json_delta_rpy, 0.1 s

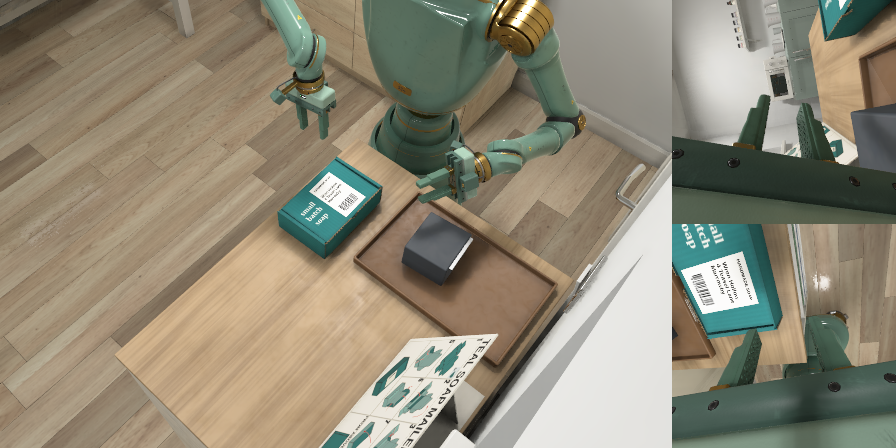R 482 -32 975, 7 15 -99, 1 -99 -15, 52. L 465 272 977, 90 -43 -7, 12 39 -91, 30. Base. Camera 1219 616 2061, -43 -34 -84, -64 77 2

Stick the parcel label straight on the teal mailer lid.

{"right": {"position": {"x": -5.4, "y": -16.0, "z": 7.6}, "grip": 0.54}}
